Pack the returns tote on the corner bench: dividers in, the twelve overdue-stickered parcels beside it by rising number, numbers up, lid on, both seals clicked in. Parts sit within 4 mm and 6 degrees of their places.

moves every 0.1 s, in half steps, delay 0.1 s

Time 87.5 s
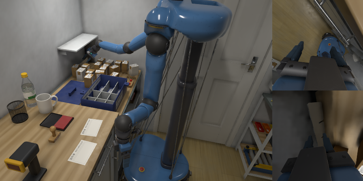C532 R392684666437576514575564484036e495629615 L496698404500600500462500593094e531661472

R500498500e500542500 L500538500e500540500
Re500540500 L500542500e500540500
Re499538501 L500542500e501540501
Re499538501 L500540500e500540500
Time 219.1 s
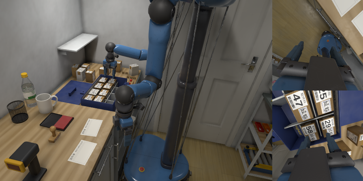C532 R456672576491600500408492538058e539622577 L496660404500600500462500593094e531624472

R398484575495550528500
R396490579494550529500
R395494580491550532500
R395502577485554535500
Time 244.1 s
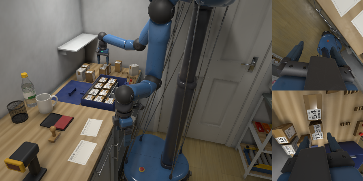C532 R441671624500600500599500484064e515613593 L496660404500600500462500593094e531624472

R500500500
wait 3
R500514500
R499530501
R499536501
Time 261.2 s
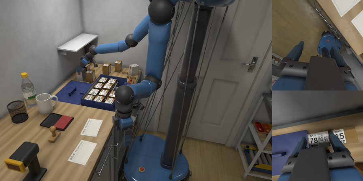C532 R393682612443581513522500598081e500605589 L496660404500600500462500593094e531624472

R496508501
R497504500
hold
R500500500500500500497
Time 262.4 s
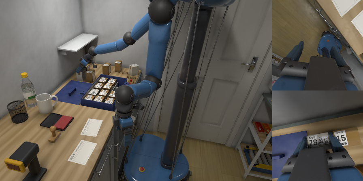C532 R392684612442581513522500598074e496602589 L496660404500600500462500593094e531624472

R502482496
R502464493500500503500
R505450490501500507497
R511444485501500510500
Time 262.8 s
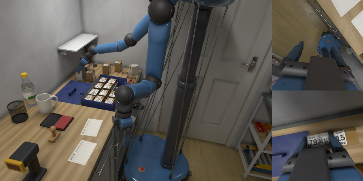C532 R392679611441580513522501598074e502607588 L496660404500600500462500593094e531624472

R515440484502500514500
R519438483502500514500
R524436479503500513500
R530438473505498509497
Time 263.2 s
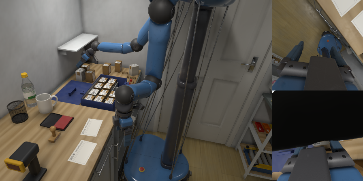C532 R395667608435575513522501598071e511613585 L496660404500600500462500593094e531624472

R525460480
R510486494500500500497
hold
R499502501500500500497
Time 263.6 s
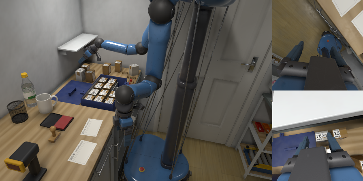C532 R400658604432572515521500598065e519616583 L496660404500600500462500593094e531624472

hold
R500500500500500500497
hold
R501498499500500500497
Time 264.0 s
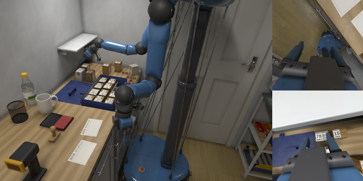C532 R400658604432572515521500598059e519616583 L496660404500600500462500593094e531624472

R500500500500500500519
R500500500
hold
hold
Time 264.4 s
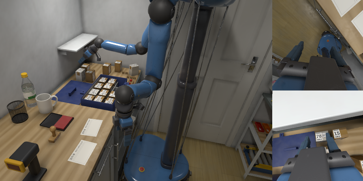C532 R400658604432572515521500598056e519616583 L496660404500600500462500593094e531624472

hold
hold
hold
hold
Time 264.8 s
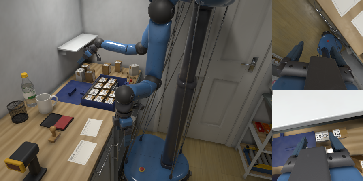C532 R400658604432572515521500598078e519616583 L496660404500600500462500593094e531624472

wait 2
R501520507499500493507
R502542514497502487500
R500556518497502484500
R496558517497502484500
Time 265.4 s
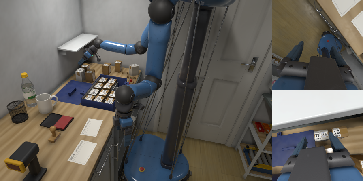C532 R400663606436575514522500598078e516615583 L496660404500600500462500593094e531624472

R494546511498502489500
R493528507
R497512503500500497500
R501502501
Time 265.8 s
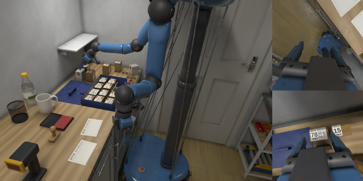C532 R399673608442581514523500597085e510612585 L496660404500600500462500593094e531624472

hold
hold
hold
R493508501
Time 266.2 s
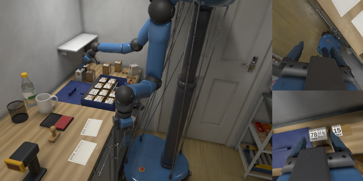C532 R399673609443581514523500597085e510612586 L496660404500600500462500593094e531624472

R487516503
R487518503
R489516502499500501500
R491510502
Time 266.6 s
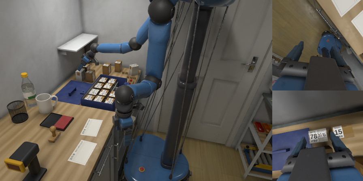C532 R397676609443581514523500597085e507610586 L496660404500600500462500593094e531624472

R494508502
hold
hold
hold
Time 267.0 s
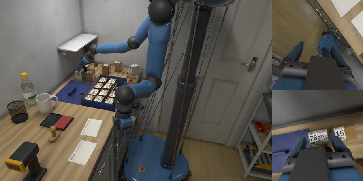C532 R395678609443581513523500597085e504608587 L496660404500600500462500593094e531624472

R496508501
R489518502501500499500
R487518503
R489516502
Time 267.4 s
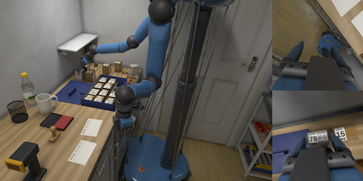C532 R394680610443581513523500597085e502606587 L496660404500600500462500593094e531624472

R493512501
R494508502500500500497
R496506501
R497502500
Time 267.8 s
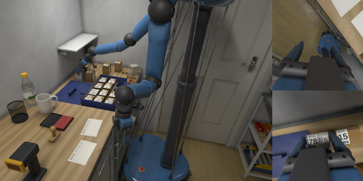C532 R392683610443581514523500597085e497603588 L496660404500600500462500593094e531624472

hold
R500502500500500500497
R500500500500500500497
R501498501500500500497
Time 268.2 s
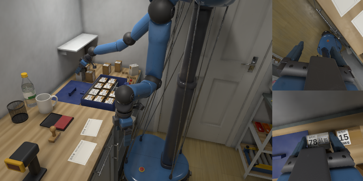C532 R391684610443581514523500597080e496602588 L496660404500600500462500593094e531624472

R501500501500500500497
R500500500500500500497
R500500500
R500500500500500500497
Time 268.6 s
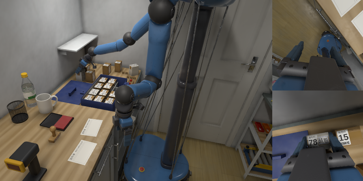C532 R392684610443581514523500597075e496602588 L496660404500600500462500593094e531624472

hold
R500496500500500500497
R501482499501500501500
R503464497501500504497
R506450492501500507500
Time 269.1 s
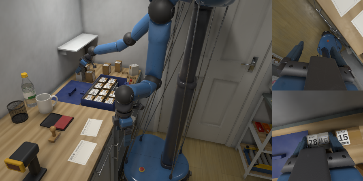C532 R392682610443581514523500597074e498603588 L496660404500600500462500593094e531624472

R511442488501500510500
R515438484503500513500
R520436480505498514497
R524436476503498513500
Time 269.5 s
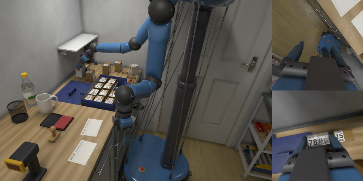C532 R394670608437576515523500597074e508611585 L496660404500600500462500593094e531624472

R530438473501498510500
R539446468500498503500
R551458461500500497500
R570468449498500491500
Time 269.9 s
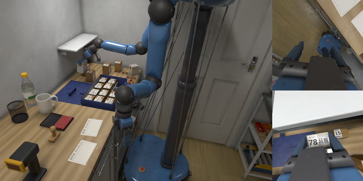C532 R401657602432572515521500598074e520617582 L496660404500600500462500593094e531624472

R587476436497500487500
R598482427497500487500
R600488422496500490500
R597492422498502491500
